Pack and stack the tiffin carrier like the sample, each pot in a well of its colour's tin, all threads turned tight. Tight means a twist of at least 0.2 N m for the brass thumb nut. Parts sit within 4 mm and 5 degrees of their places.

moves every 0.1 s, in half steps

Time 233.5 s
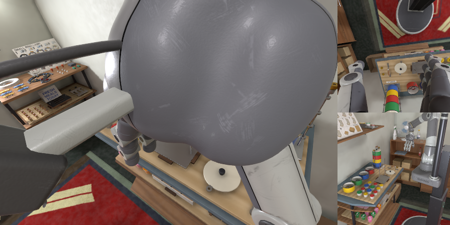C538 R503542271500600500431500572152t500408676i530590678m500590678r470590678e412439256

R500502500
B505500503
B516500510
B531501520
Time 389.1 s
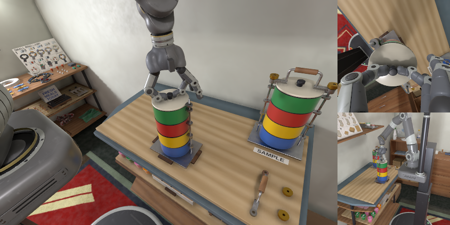C538 R492574365501600503595498531016t500478657i530595676m500517660r470594676e436440315

hold
Rt500506498m500489494
Rt500502499m500496498
Rt500499500m500501500
Rt500498500m500502500
Rt500497500m500503500
Rt500495500m500504500
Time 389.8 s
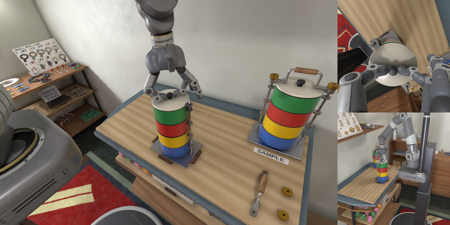C538 R492574365501600503595498531021t500475658i530595676m500520660r470594676e435440315

Rt500495500i500515492m500505499r500514493
Rt500498500i500519489m500504500r500520489
Rt500501500i500519489r500522486
Ri500516489r500516489
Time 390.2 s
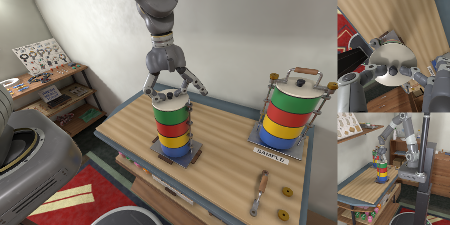C538 R492574364501600503595498531028t500473658i530614666m500524660r470614665e435440315

Rt500501500i500512491r500512491
hold
Ri500504496r500503497
Ri500503497r500501499
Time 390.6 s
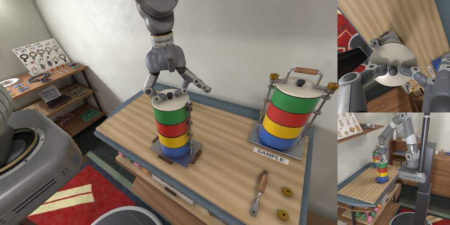C538 R492574364501600503595498531027t500473657i530622660m500524660r470623659e435440315

Ri500503497r500501499
R500496500i500505496r500504496
R500474500
R507454496500502500500i500503497m500499499r500503497
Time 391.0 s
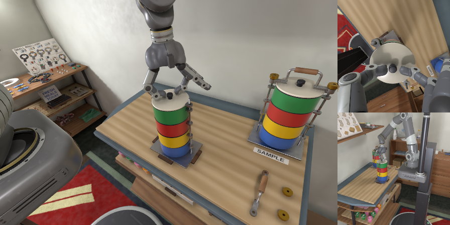C538 R492572365501600503595498531027t500473657i530624658m500524660r470622659e434439314

R536460475499508502500t500502500i500499500m500496499r500502498
R569480453499514502500i500499500m500498500r500503497
R589496440499518502500i500499501m500497499r500502498e536508489
R594506437498522501500i500502499m500501500r500505496e546514490
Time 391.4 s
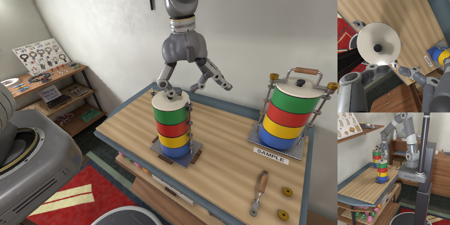C538 R508566353500600502598499519023t500475658i530624657m500521660r470621660e436440312

R590524438498528501500e556520499
R587544441498534499500r500504496
R581562446498540499500r500501499
R574574450500542500500
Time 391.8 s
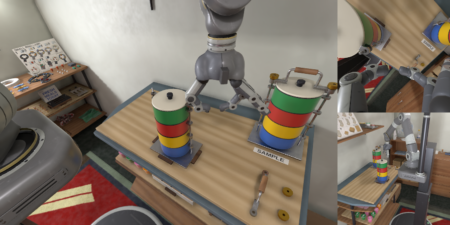C538 R526576340499600501600501492024t500475658i530625657m500523660r470625656e452446312

R570580451501542498500
R567582452499540498500
R565584452499536498500
R563586451501532498500
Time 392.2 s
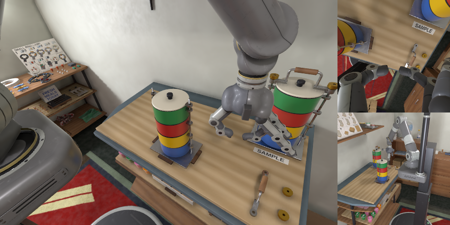C538 R541594329499600501593501463024t500475658i530625657m500523660r470625657e469457314

R560586450501528498500
R558586450499526498500
R558584448499524498500
R555580451499518498500
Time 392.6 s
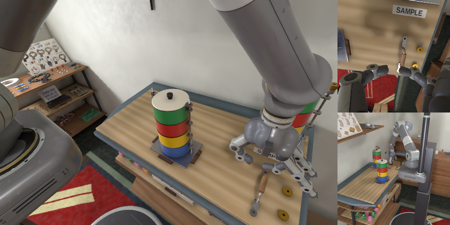C538 R554612317499600500584501446024t500475658i530625657m500523660r470625657e484472313

R542564460501514498500
R528544475501508496500
R514522487499504496500
hold
